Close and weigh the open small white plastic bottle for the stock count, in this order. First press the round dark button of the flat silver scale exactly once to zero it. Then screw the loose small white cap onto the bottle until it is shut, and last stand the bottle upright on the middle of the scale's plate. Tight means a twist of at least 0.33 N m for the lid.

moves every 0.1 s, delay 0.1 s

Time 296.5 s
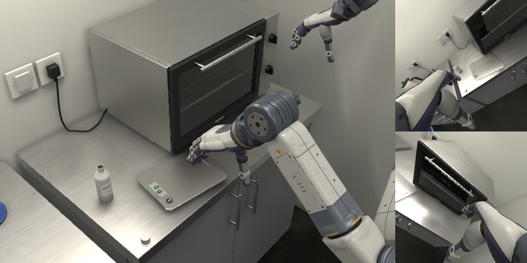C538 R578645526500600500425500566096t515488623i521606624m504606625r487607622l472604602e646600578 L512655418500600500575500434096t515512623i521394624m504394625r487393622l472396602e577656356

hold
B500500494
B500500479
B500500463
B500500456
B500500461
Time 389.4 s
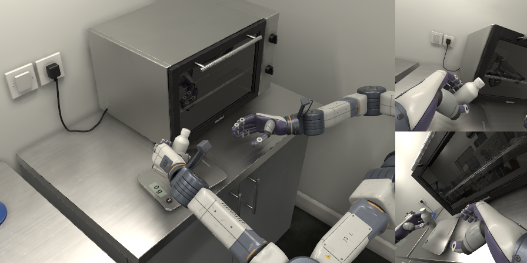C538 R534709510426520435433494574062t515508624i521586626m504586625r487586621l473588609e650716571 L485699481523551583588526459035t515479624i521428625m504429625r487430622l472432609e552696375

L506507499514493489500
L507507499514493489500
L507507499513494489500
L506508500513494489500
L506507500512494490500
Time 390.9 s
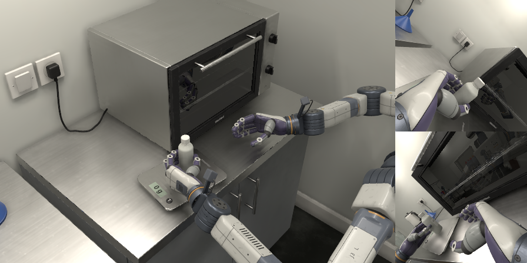C538 R534708510426520435433494574062t515508624i521586626m504586625r487586621l473588609e650716571 L490703481515508599599506485035t515479624i521428625m504429625r487430622l472432609e562711370

L500505502
L500506502501500501500
L500506501
L500505501
L500504500
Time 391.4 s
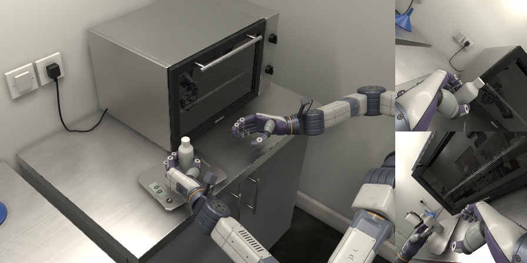C538 R534708510426520435433494574062t515508624i521586626m504586625r487586621l473588609e650716571 L490706481515508599599507485035t515479624i521428625m504429625r487430622l472432609e562714371

hold
hold
hold
Lt501488498i500506499m500503499r500502500
Lt499500500i500501500m500501500r500501500
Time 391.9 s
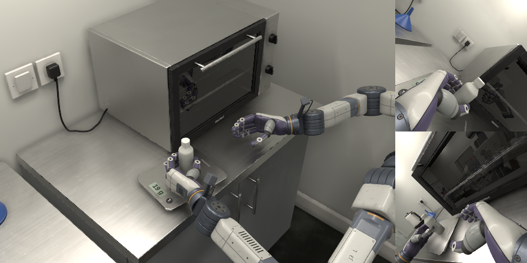C538 R534708510426520435433494574062t515508624i521586626m504586625r487586621l473588609e650716571 L490707481515508599599507485035t515479624i521428625m504429625r487430622l472432609e563715371

Lt500502500i500498500m500498500r500498500l500498500
Lt500503500i500496500m500496500r500495500l500495500
Lt500509500i500489500m500489500r500487500l500484500
Lt500515500i500485500m500485500r500485500l499479499
Lt500511500i500489500r500488500l501484499
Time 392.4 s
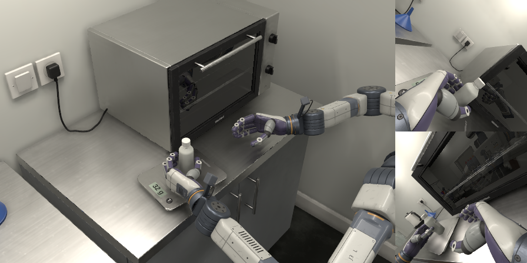C538 R534708510426520435433494574062t515508624i521586626m504586625r487586621l473588609e650716571 L490707481515508599599507485052t515487625i521420625m504420625r487420622l472420610e563715371

hold
Lt500501500l501499500
hold
L499497493
L497492479
L494485465e515500489
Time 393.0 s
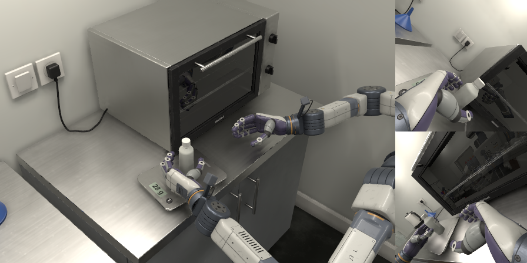C538 R534708510426520435433494574062t515508624i521586626m504586625r487586621l473588609e650716571 L490706481515508599599507485068t515495625i521412625m504412625r487412622l472409609e563715371

L493480457
L493476457
L494476461
L495478468
L496483475
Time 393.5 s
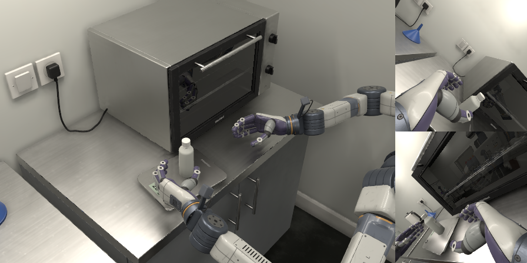C538 R534708510426520435433494574062t515508624i521586626m504586625r487586621l473588609e650716571 L487696461515508599599507485068t515495625i521412625m504412625r487411622l472409609e571715366

L497488484
L498494493
hold
hold
hold
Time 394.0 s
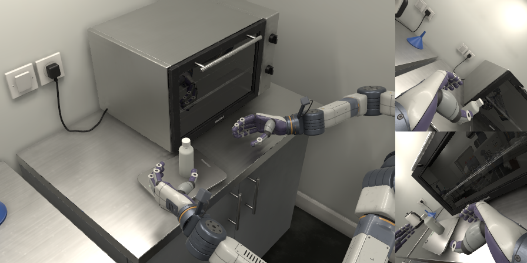C538 R534708510426520435433494574062t515508624i521586626m504586625r487586621l473588609e650716571 L485691453515508599599507485068t515495625i521412625m504412625r487411622l472409609e572715365

hold
hold
hold
hold
hold
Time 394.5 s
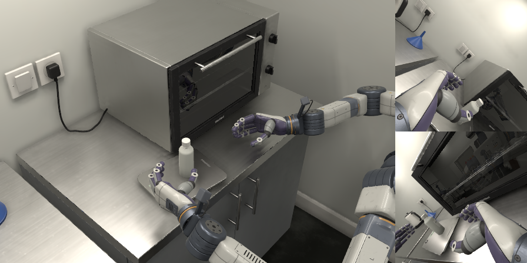C538 R534708510426520435433494574062t515508624i521586626m504586625r487586621l473588609e650716571 L486691453515508599599507485068t515495625i521412625m504412625r487411622l472409609e572715365

hold
hold
hold
hold
hold
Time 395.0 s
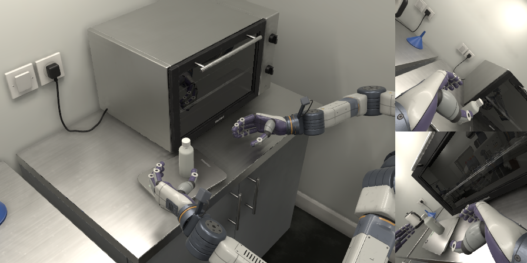C538 R534708510426520435433494574062t515508624i521586626m504586625r487586621l473588609e650716571 L486691453515508599599507485068t515495625i521412625m504412625r487411622l472409609e572715365

done
